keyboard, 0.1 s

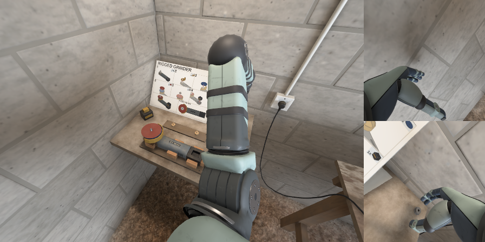R 294 478 619, 0 100 0, 51 0 86, 49, tips 12 8 104, 20 70 106, 6 70 105, -8 34 56. L -465 376 55, -6 100 -1, 85 5 -52, 81, tips 13 11 103, 18 -89 104, 3 -90 105, -10 -90 102. Base. Head -58 45. Camera 630, 0 70 71, 100 0 0

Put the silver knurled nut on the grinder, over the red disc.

R> d23 f3 w8 e7
